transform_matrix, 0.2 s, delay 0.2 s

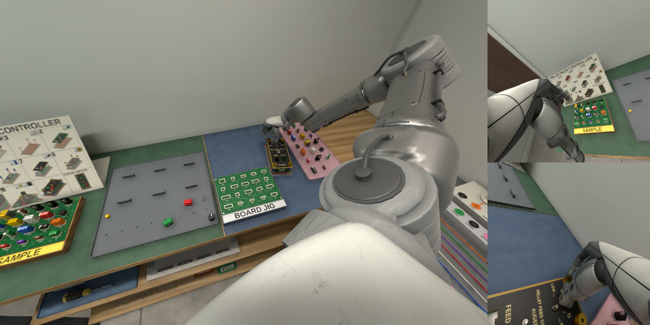R 550 -569 58, -1 1 -100, 98 19 -1, 5, tips 17 36 122, 18 65 124, 7 48 68, -11 47 60. L 579 345 417, 0 0 -100, -100 0 0, 104, tips 9 10 133, 25 -112 135, 6 -113 135, -11 -113 131. Base. Head -39 48. Camera 115 -50 642, 51 -42 -75, -63 -77 0
right matrix: -0.187 0.982 -0.010 0.550 0.982 0.187 0.012 -0.569 0.014 -0.007 -1.000 0.058; gripper: 0.005; thumb: 0.017 0.036 0.122; index: 0.018 0.065 0.124; middle: 0.007 0.048 0.068; ring: -0.011 0.047 0.060
left matrix: 0.001 -1.000 -0.003 0.579 -1.000 -0.001 -0.001 0.345 0.001 0.003 -1.000 0.417; gripper: 0.104; thumb: 0.009 0.010 0.133; index: 0.025 -0.112 0.135; middle: 0.006 -0.113 0.135; ring: -0.011 -0.113 0.131
base: 0.000 0.000 0.000
head: -0.686 0.844

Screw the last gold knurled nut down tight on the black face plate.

right matrix: 0.649 0.761 0.005 0.548 0.761 -0.649 0.007 -0.569 0.008 -0.001 -1.000 0.059; gripper: 0.000; thumb: 0.017 0.046 0.118; index: 0.020 0.054 0.119
head: -0.684 0.844
